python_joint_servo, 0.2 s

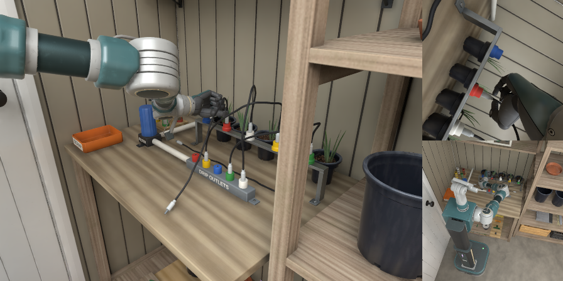R joints 77 14 -114 71 -6 -66 37, 746 -52 150, 70 -68 -23, 70 71 1, 1, tips 12 39 104, 18 64 108, 7 45 63, -10 43 56, -22 42 51. Torso joints 749. Base. Camera 113 -748 480, 57 71 -41, 78 -63 -2
arm.servo_j([1.351, 0.244, -1.992, 1.247, -0.101, -1.149, 0.638])
arm.gripper.move(0.001)
arm.move_thumb(0.012, 0.039, 0.104)
arm.move_index(0.018, 0.064, 0.108)
arm.move_middle(0.007, 0.045, 0.063)
arm.move_ring(-0.010, 0.043, 0.056)
arm.move_little(-0.022, 0.042, 0.051)
torso.move(0.749)
base.move(0.000, 0.000, 0.000)

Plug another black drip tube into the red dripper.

arm.servo_j([1.358, 0.250, -1.988, 1.259, -0.095, -1.153, 0.630])
arm.gripper.move(0.004)
arm.move_thumb(0.013, 0.034, 0.105)
arm.move_index(0.018, 0.063, 0.108)
arm.move_middle(0.007, 0.045, 0.066)
arm.move_ring(-0.010, 0.041, 0.057)
